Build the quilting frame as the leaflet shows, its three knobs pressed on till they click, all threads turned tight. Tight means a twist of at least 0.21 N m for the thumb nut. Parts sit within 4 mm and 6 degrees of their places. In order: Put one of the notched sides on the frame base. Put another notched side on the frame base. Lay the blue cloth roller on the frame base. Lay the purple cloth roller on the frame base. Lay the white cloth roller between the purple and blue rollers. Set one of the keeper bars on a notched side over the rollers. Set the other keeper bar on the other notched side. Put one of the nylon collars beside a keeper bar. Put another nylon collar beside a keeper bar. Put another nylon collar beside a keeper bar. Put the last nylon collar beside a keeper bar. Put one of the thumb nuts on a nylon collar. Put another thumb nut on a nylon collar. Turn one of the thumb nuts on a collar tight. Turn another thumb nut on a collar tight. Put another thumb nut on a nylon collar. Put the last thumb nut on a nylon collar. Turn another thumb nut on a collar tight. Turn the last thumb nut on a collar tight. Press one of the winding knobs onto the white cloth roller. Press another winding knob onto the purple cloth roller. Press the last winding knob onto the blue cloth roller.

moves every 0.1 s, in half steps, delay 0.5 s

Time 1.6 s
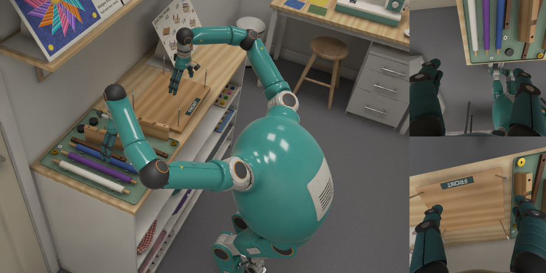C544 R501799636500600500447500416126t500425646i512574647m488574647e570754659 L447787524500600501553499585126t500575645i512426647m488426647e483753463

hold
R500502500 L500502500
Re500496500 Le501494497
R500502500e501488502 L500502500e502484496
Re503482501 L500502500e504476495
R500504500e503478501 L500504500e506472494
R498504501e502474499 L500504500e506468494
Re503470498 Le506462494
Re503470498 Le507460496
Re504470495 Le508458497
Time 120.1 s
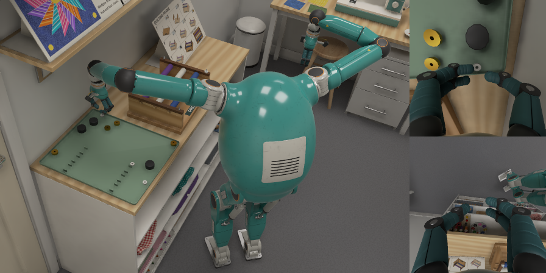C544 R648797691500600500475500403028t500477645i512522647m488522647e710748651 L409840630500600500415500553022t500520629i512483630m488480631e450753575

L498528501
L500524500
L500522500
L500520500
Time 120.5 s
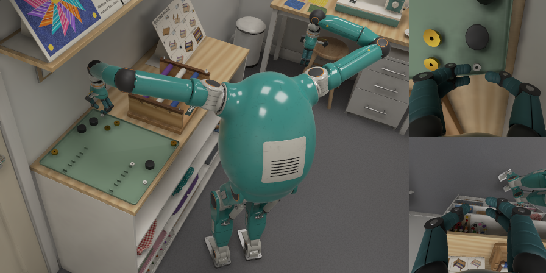C544 R648797691500600500475500403028t500477645i512522647m488522647e710748651 L409842630500600500415500553023t500521629i512481630m488481631e450753575

L500520500
L500520500
L500512500
hold
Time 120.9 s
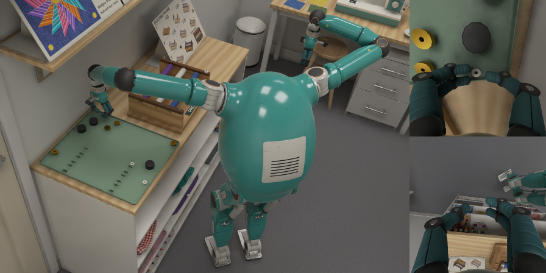C544 R648797691500600500475500403028t500477645i512522647m488522647e710748651 L409847631500600500415500553023t500521629i512481631m488481631e449755578

L500506500499500498500
Lt500500501
Li500500501
Lt500496501i500503501m500503501
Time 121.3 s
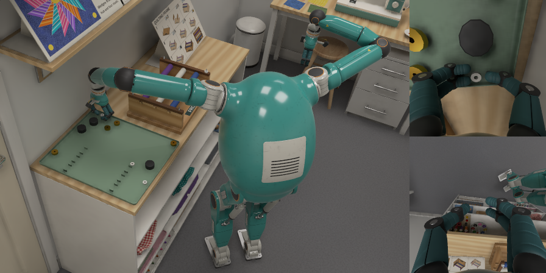C544 R648797691500600500475500403028t500477645i512522647m488522647e710747651 L409850631500600500415499553022t500520629i512481630m488481630e449755579

Li500504501m500504501
Lt500496500i500505500
Lt500497500i500505500m500505500
Lt500497500i500505500m500505500
Li500504501
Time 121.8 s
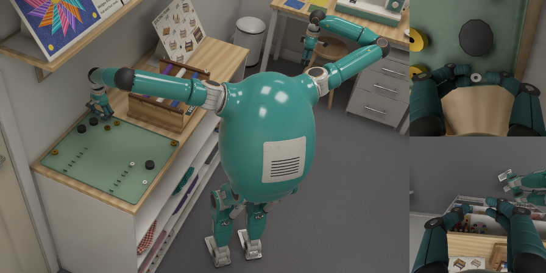C544 R648797691500600500475500403028t500477645i512522647m488522647e710748651 L409850631500600500415500553022t500520629i512481630m488481630e449756579

Lt500502501i500504501m500499501
Li500504500
Li500505500
Li500505500
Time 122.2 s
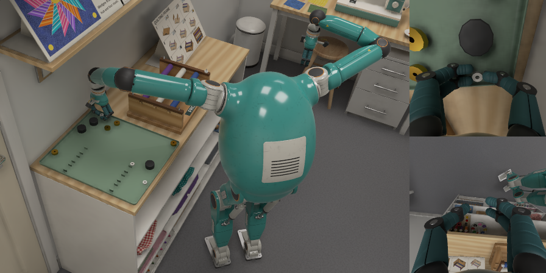C544 R648798691500600500475500403028t500477645i512522647m488522647e710748651 L409850631500600500415500553012t500516629i512486630m488486630e449756579

Lt500500501i500499501m500500501
Lt500498500i500499500m500501500
Lt500496499m500502499
L502500499t500497499
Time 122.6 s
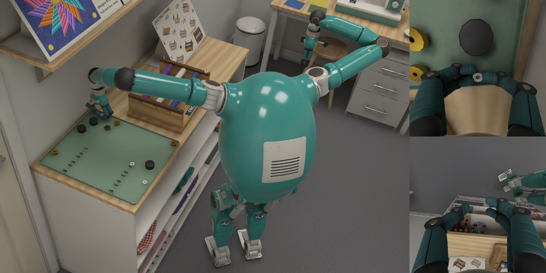C544 R648797691500600500475500403028t500477645i512522647m488522647e710748651 L409850631500600500415500553010t500516629i512491630m488487630e449756579

L502490499t500497499i500501500m500503499
L500482500
L500478500
L500486500
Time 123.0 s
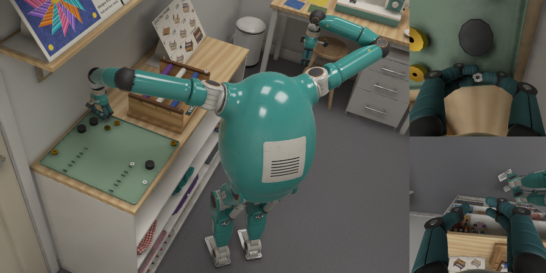C544 R648797691500600500475500403028t500477645i512522647m488522647e710748651 L409850631500600500415500553008t500515629i512493630m488486630e449756579

hold
hold
hold
L508482509
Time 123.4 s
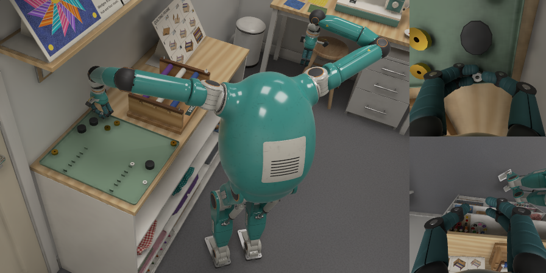C544 R648797691500600500475500403028t500477645i512522647m488522647e710748651 L409847631500600500415500553007t500515629i512494630m488486630e449755578

L520464523
L538460547
L556468566
L564472575
L564472575
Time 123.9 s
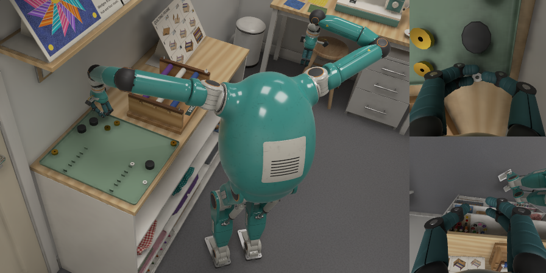C544 R648797691500600500475500403028t500477645i512522647m488522647e710748651 L409846631500600500415500553007t500515629i512494630m488486630e449754577

L564470575e502494542
L563470576
L564470578
L563472573
